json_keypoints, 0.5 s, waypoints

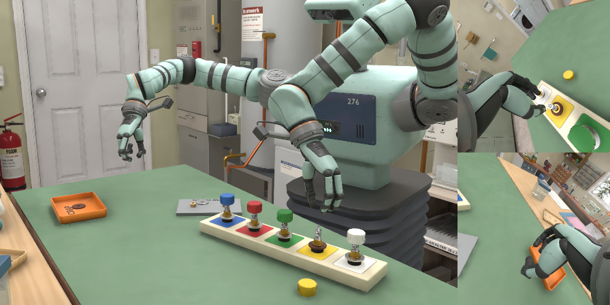R 540 -328 979, -5 17 -98, 96 29 0, 14, tips 14 20 90, 14 58 92, 6 36 62. L 499 171 977, 0 0 -100, -23 -97 0, 20, tips 13 -23 104, 20 -55 105, 5 -56 106. Base. Camera 1191 576 1263, -72 -65 -23, -67 74 0
{"right": {"points": [546.4, -348.8, 1097.4, 524.0, -333.0, 979.3, 557.0, -323.0, 979.4], "thumb": [13.7, 20.1, 90.5], "index": [14.2, 58.0, 91.8], "middle": [5.6, 36.4, 62.0]}, "left": {"points": [499.2, 170.2, 1097.3, 494.7, 151.1, 977.3, 504.0, 190.0, 977.4], "thumb": [12.8, -23.1, 104.2], "index": [20.0, -55.5, 105.3], "middle": [5.4, -55.8, 105.6]}, "base": [0.0, 0.0, 0.000]}

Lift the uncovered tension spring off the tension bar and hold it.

{"right": {"points": [546.6, -348.9, 1097.2, 524.0, -333.0, 979.2, 557.3, -323.0, 979.3], "thumb": [13.5, 19.4, 90.6], "index": [14.1, 58.1, 91.8], "middle": [5.6, 36.6, 61.7]}, "left": {"points": [499.0, 169.8, 1055.4, 494.5, 152.3, 935.3, 503.4, 188.3, 935.4], "thumb": [12.8, -25.1, 104.2], "index": [20.0, -52.5, 105.3], "middle": [5.4, -52.8, 105.6]}, "base": [0.1, 0.1, 0.000]}
